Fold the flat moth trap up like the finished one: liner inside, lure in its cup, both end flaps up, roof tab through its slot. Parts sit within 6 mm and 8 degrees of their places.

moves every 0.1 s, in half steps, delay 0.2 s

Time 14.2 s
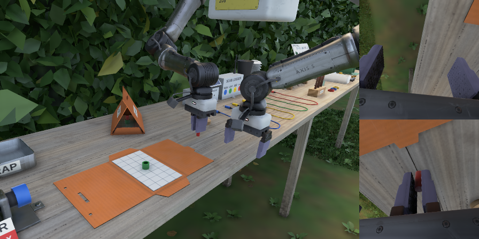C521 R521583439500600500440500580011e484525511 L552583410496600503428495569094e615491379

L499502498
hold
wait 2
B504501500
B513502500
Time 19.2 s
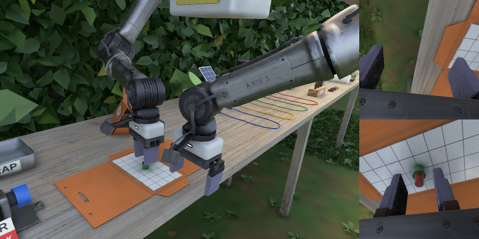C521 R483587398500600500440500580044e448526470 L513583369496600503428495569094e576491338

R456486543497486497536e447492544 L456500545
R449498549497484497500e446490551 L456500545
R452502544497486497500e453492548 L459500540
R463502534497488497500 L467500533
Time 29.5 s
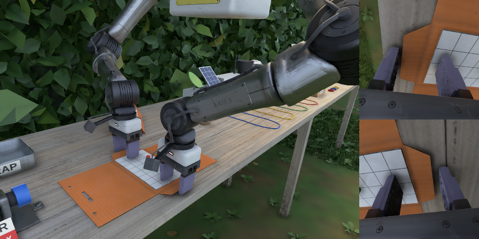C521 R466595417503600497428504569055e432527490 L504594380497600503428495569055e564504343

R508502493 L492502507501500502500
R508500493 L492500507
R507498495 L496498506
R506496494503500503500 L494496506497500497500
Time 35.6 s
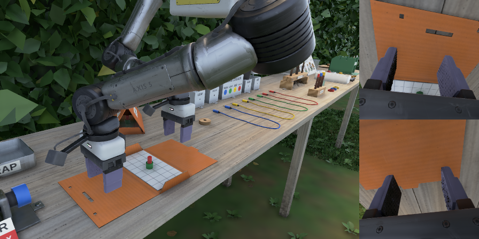C521 R506585428501600499428502570060e447535487 L462585365499600502428498570060e535502345

R552500522 L444500473
R539500516503500501500 L459500480
R522500509 L479500488
hold
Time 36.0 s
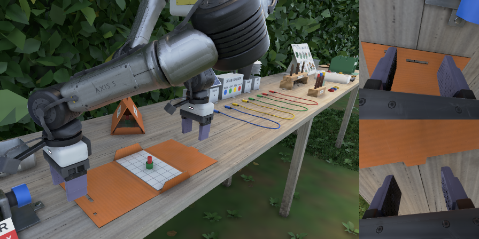C521 R518585433500600499428501570060e455538486 L448585359500600501428499570060e521502350

hold
L499502503
hold
R500504500 L500504500498500501500
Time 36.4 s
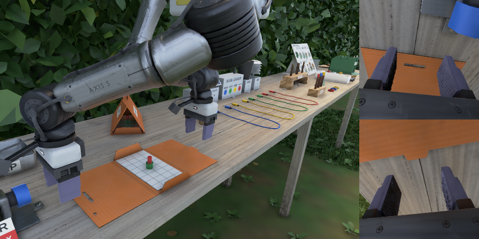C521 R521585434500600500429500570060e458539486 L446585357500600501428500570060e519502352

R497520499502500495500 L500518500495500504500
R497534499506500492500 L498534501491502505500
R498538501e501500502 L499538503493500505500
R500534500503498497500 L500532500497500503500
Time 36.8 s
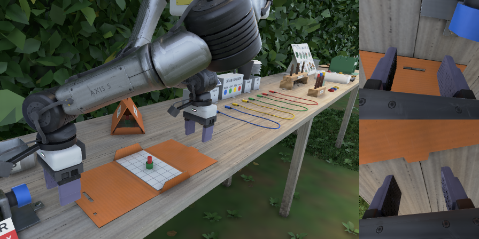C521 R520588434502600502429500570060e458539487 L446588357498600498428500570060e519503352

R501526497 L501526497
R502520499500500500500 L499520498
R501516502 L498516501
R498512501 L501512502
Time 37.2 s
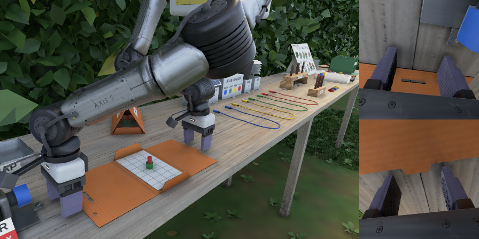C521 R521594434504600504428500569060e458540487 L445594357497600496429501570060e518507355

R496506495 L503506503
R494504494 L506506506
R490504491 L509504507
R490502491 L510504509
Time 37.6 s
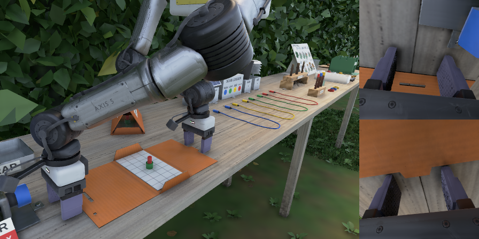C521 R521596434504600504428500570060e459540487 L445596357496600496429500570060e517508356

R492500494 L508502506
L506500504
R494496496 L506498504
R494494496 L504496505
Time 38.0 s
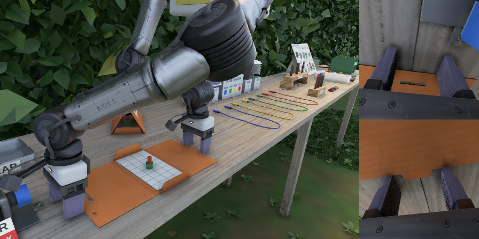C521 R520596433504600504428500570060e459540487 L446596358496600495428500570060e518508356

R497496499 L500498500
R501500504 L495500498
R504504505 L495504498
R501508502 L497508499
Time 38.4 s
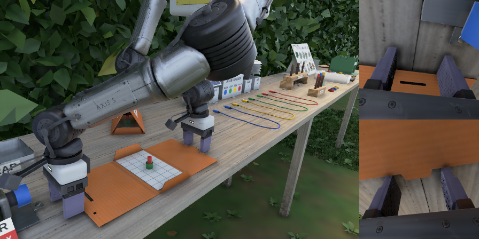C521 R520595433504600504428500570060e459540487 L446595358496600495428500570060e518507356

R497506497 L503508503
R494504494 L506506504
R493504492 L508504506
R491502493 L509504507
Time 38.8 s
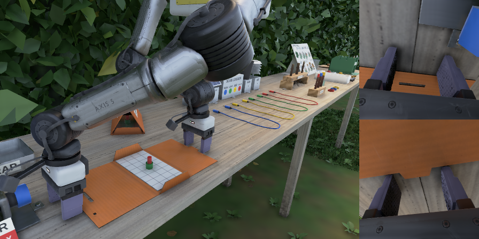C521 R520596434504600504428500570060e459540488 L445596357496600496429500570060e517508356

R494500494 L506502506
R494498494 L506500504
R494496494 L506496504
R494492494 L506494506
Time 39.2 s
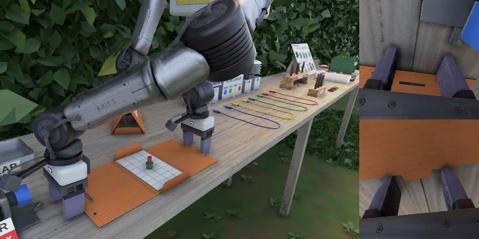C521 R520596433504600504428500570060e459540487 L446596358496600496428500570060e518508356

R492490494 L505490507
R492490494 L505488507
R492488494 L506484506
R492482494 L506480506
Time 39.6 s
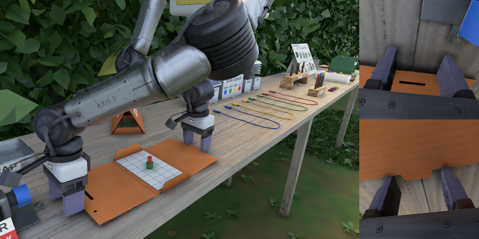C521 R520595433505600504428500569060e459540487 L446594358496600495428500570060e519507355

R491478493 L507476508
R490476491e488492489 L508472510e507480483
R490470489e485490488 L510464511
R487466488e485490488 L513458514
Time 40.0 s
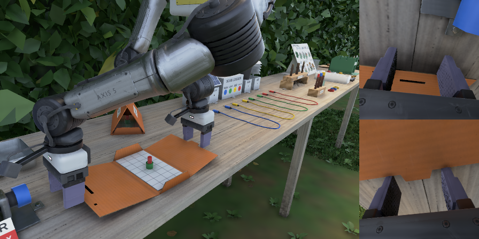C521 R520591433504600504428500569060e458539487 L446589358496600495428500570060e520505353

R484462484 L519454517
R481460481 L522452522
R478460478497500503500 L526452527503500497500
R474460475 L530454532504500494500
